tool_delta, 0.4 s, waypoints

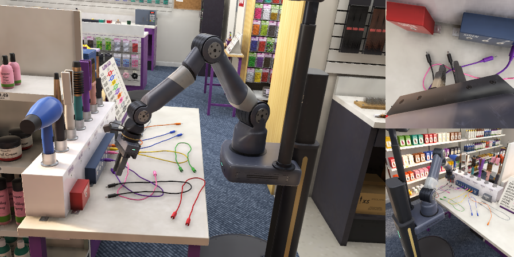R -226 596 1132, -30 94 -15, -45 0 89, 22. Base. Camera 661, 2 35 94, 100 -7 0

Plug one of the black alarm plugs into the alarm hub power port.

R498501554501500499500 B500500500
